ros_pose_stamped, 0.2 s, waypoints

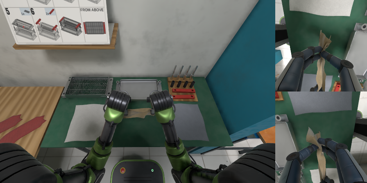R 421 -93 931, -1 -1 -100, -100 -1 1, 0, tips 0 -13 142, 12 0 144, -12 0 144. L 420 73 931, -1 -1 -100, 100 0 -1, 0, tips 0 7 141, 12 -6 145, -12 -7 144. Base. Head 0 55. Camera 104 0 1573, 57 0 -82, 0 -100 0
right_pose: {position: {x: 0.4211, y: -0.0933, z: 0.9311}, orientation: {x: 0.709, y: -0.705, z: 0.000, w: 0.004}}
right_gripper: {position: 0.0000}
right_thumb: {thumb_x: 0.0000, thumb_y: -0.0125, thumb_z: 0.1422}
right_index: {index_x: 0.0115, index_y: -0.0005, index_z: 0.1441}
right_middle: {middle_x: -0.0115, middle_y: 0.0004, middle_z: 0.1441}
left_pose: {position: {x: 0.4203, y: 0.0730, z: 0.9306}, orientation: {x: -0.706, y: -0.708, z: 0.005, w: 0.001}}
left_gripper: {position: 0.0000}
left_thumb: {thumb_x: 0.0000, thumb_y: 0.0068, thumb_z: 0.1415}
left_index: {index_x: 0.0115, index_y: -0.0062, index_z: 0.1452}
left_middle: {middle_x: -0.0115, middle_y: -0.0074, middle_z: 0.1444}
base: {forward: 0.0000, left: 0.0000, turn_left: 0.000}
head: {pan: -0.001, tilt: 0.959}

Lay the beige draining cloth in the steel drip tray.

right_pose: {position: {x: 0.4342, y: -0.0954, z: 0.9255}, orientation: {x: 0.708, y: -0.707, z: 0.000, w: 0.004}}
right_gripper: {position: 0.0004}
right_thumb: {thumb_x: 0.0000, thumb_y: 0.0019, thumb_z: 0.1356}
right_index: {index_x: 0.0115, index_y: -0.0122, index_z: 0.1379}
right_middle: {middle_x: -0.0115, middle_y: -0.0120, middle_z: 0.1378}
left_pose: {position: {x: 0.4334, y: 0.0730, z: 0.9250}, orientation: {x: -0.706, y: -0.708, z: -0.001, w: 0.001}}
left_thumb: {thumb_x: 0.0000, thumb_y: -0.0068, thumb_z: 0.1346}
left_index: {index_x: 0.0115, index_y: 0.0078, index_z: 0.1381}
left_middle: {middle_x: -0.0115, middle_y: 0.0046, middle_z: 0.1389}
base: {forward: -0.0002, left: 0.0000, turn_left: 0.000}
